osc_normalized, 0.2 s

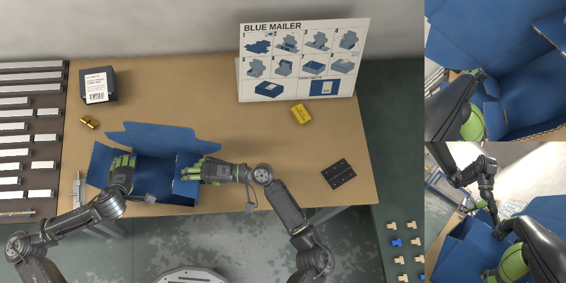R 490 0 94, 1 68 -74, 0 74 68, 62, tips 15 8 125, 24 85 125, 6 85 125, -10 40 66, -21 39 60. L 462 198 73, 1 -1 -100, -99 -13 -1, 96, tips -23 14 111, 21 -130 107, 4 -129 109, -13 -131 104, -30 -124 84. Base. Camera 176 -85 1290, 35 3 -94, 8 -100 0

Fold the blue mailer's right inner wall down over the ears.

[0.000, 0.000, 0.000, 0.000, 0.000, 0.000, -0.28, 0.000, -0.001, -0.007, 0.000, 0.000, 0.000, 0.000, 0.000, 0.000, 0.000, 0.000, 0.000, 0.000, 0.000, 0.000, 0.000, 0.000, 0.000, 0.000, 0.000, 0.000, -1.00, 0.066, 0.043, 0.003, 0.000, 0.000, 0.000, 0.000, -0.040, -0.021, 0.000, 0.000, 0.000, 0.000, 0.000, 0.000, 0.000, 0.000, 0.000]
